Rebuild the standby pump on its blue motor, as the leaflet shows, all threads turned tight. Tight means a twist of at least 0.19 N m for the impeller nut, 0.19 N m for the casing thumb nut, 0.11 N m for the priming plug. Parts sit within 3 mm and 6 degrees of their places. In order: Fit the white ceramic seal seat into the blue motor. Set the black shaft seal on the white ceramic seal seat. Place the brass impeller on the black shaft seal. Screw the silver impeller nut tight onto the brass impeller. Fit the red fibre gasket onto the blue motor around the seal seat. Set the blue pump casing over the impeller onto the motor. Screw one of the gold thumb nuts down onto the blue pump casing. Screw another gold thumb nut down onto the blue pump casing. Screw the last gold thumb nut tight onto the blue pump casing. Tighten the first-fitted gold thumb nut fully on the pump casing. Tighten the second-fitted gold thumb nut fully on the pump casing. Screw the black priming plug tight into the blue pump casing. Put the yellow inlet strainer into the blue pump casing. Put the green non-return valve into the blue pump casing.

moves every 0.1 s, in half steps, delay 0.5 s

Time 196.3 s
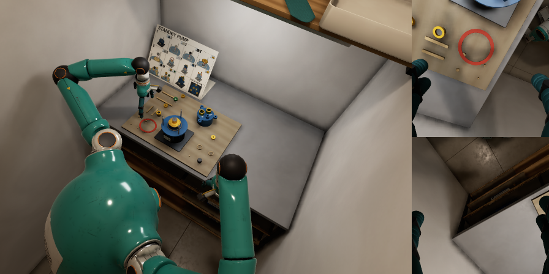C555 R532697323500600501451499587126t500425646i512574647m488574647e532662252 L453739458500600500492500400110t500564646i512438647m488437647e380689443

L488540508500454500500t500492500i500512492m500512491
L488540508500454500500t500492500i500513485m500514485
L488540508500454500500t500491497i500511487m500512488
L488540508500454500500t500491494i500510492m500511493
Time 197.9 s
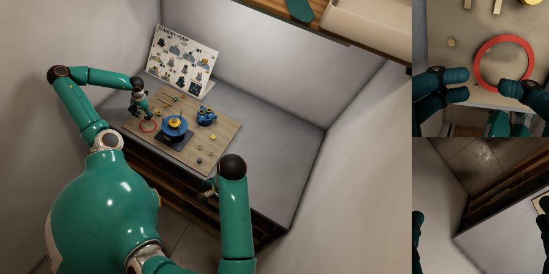C555 R532697323500600501451499587126t500425646i512574647m488574647e532662252 L444771464500600500591500459026t500525630i512482630m488482631e378686440

L494544501t500499501
L497538500
L499528502
L500518500
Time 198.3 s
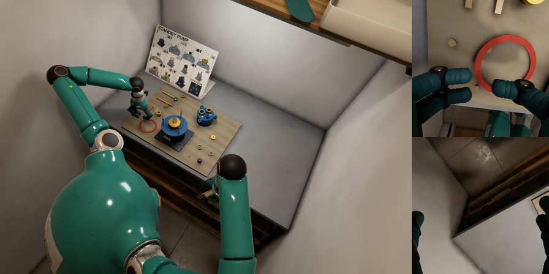C555 R532697323500600501451499587126t500425646i512574647m488574647e532662253 L443773465500600500591500459019t500520628i512484630m488484630e378686440

hold
L500502500
hold
Lt500495500i500505500m500505500
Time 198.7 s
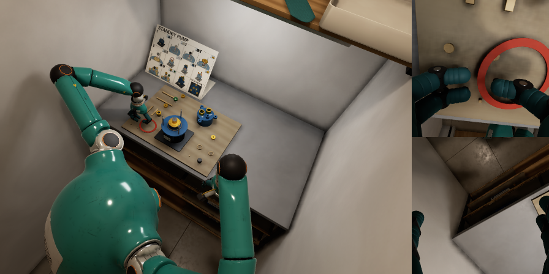C555 R532697323500600501451499587126t500425646i512574647m488574647e532662253 L442781465500600500591500458020t500519629i512482630m488482630e380686442

hold
Lt500495500m500505500
Lt500497500i500505500m500505500
Lt500497500i500505500m500505500
Lt500497500i500505500m500505500
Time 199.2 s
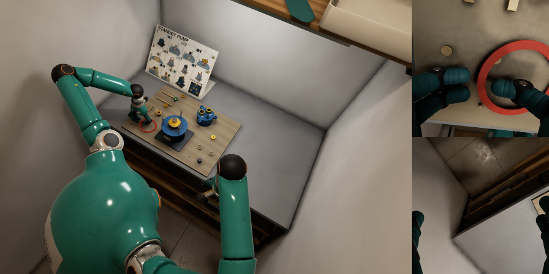C555 R532697323500600501451499587126t500425646i512574647m488574647e532662253 L442782465500600500591500458018t500518629i512483630m488483631e381687443

Lt500496500i500505500m500505500
Lt500496500i500505500m500505500
Lt500501500i500502500m500502500
Lt500499498i500501499m500501499
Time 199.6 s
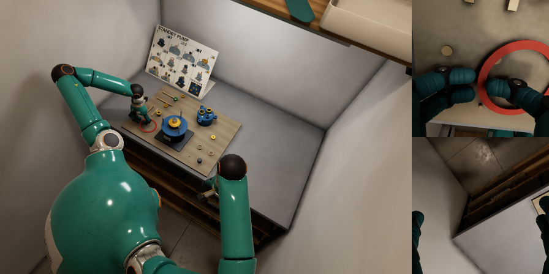C555 R532697323500600501451499587126t500425646i512574647m488574647e532662253 L442782465500600500591500458007t500513630i512489630m488489631e381687443

Lt500497497i500501498m500501498
hold
L500496500t500496498i500503499m500502499
L500490500i500503499
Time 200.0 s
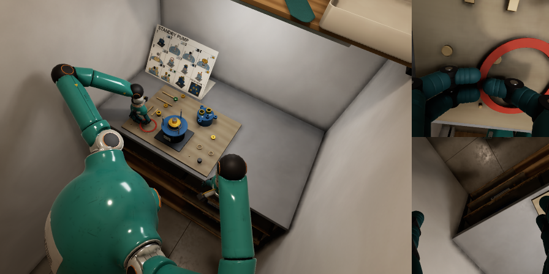C555 R532697323500600501451499587126t500425646i512574647m488574647e532662253 L442782465500600500591500458001t500511630i512493631m488493631e381687443

L500480500
L500468500m500503499
L500468500
L498482499e489504494
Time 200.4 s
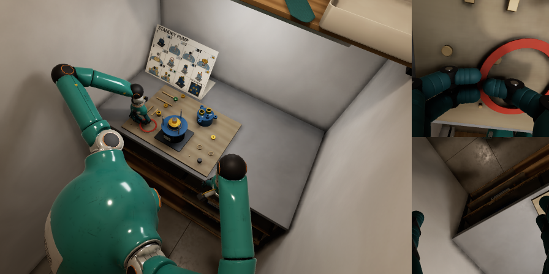C555 R532697323500600501451499587126t500425646i512574647m488574647e532662253 L442782465500600500591500458001t500511629i512492630m488493630e381687443

hold
hold
hold
L511486534
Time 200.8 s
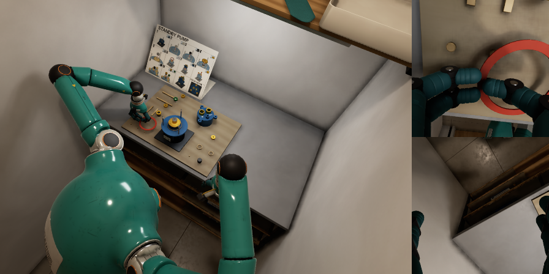C555 R532697323500600501451499587126t500425646i512574647m488574647e532662253 L442776465500600500591500459001t500511629i512493630m488493630e379685440

L522474572500500497500
L528478599498500496500
L532488613498500496500
L534498620498500496500
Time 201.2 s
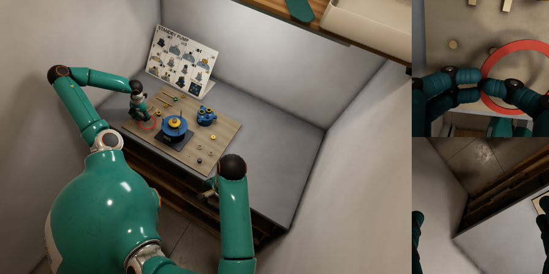C555 R532697323500600501451499587126t500425646i512574647m488574647e532662252 L442776465500600500591500459001t500511629i512493630m488493631e378686440

L534504620498500496500
L534512620500500497500
L534518617501500496500
L530520603
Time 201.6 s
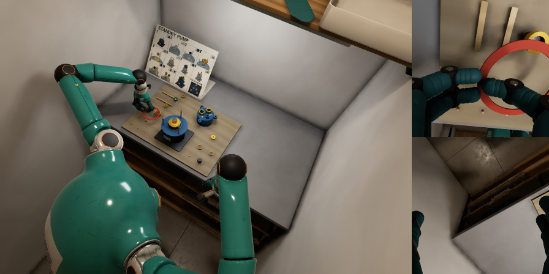C555 R532697323500600501451499587126t500425646i512574647m488574647e532662252 L448772484502600498591497459001t500511629i512493630m488493631e385689448

L522516582501500498500
L512510546
hold
hold
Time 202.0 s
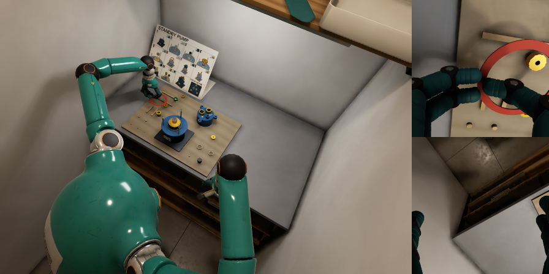C555 R532697323500600501451499587126t500425646i512574647m488574647e531662252 L455774509505600496591494459001t500511629i512493630m488493631e402697458

L498500499503500500500
L499500502
L499502502
L499508502
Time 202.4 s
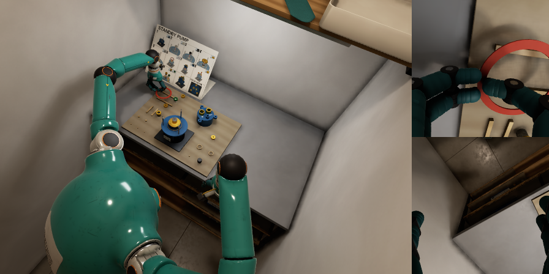C555 R532697323500600501451499587126t500425646i512574647m488574647e531662252 L458777520506600496591493459000t500511629i512493630m488493631e412703462

L499518502
L499522502
L500520500
L500516500500500497500
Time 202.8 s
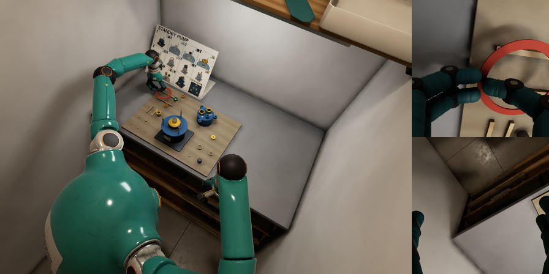C555 R532697323500600501451499587126t500425646i512574647m488574647e532662252 L458777520506600497591494459000t500511629i512493630m488493631e411703462

L500514500
L500508500500500500500
hold
hold
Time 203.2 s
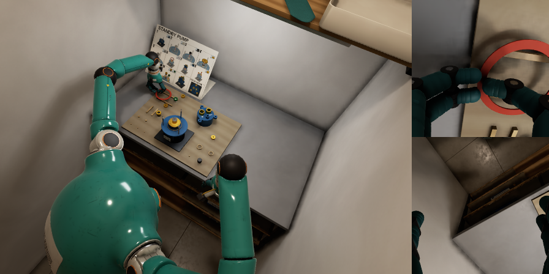C555 R532697323500600501451499587126t500425646i512574647m488574647e532662252 L458781520506600497591494459000t500511629i512493630m488493631e412704463

hold
Lt500498499i500501499m500501499
Lt500499500i500501500m500501500
Lt500502500i500498500m500498500
